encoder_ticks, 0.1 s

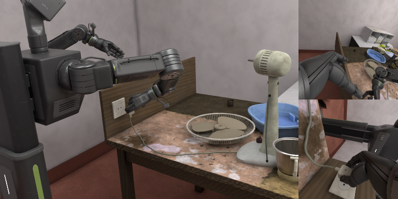R joints 93 32 -125 82 -11 72 -4, 441 -49 133, 1 82 -57, -100 4 4, 24, tips 15 20 104, 17 57 105, 5 55 105, -8 34 48, -17 32 45. L joints 77 54 -55 115 84 -61 84, 515 87 375, -9 -79 -60, -98 -2 17, 81, tips 13 10 103, 18 -89 104, 3 -89 105, -11 -90 102, -24 -88 86. Torso joints 639. Camera -593 -1039 646, 73 61 -31, 62 -78 -7
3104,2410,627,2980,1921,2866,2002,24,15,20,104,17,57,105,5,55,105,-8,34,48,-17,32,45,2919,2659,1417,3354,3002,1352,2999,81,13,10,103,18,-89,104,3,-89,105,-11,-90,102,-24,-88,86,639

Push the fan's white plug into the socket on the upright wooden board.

3110,2401,626,2977,1913,2874,2003,9,18,64,79,17,32,94,4,33,93,-8,35,48,-17,32,46,2919,2659,1417,3354,3002,1352,2999,81,13,10,103,18,-89,104,3,-89,105,-11,-90,102,-24,-88,86,639
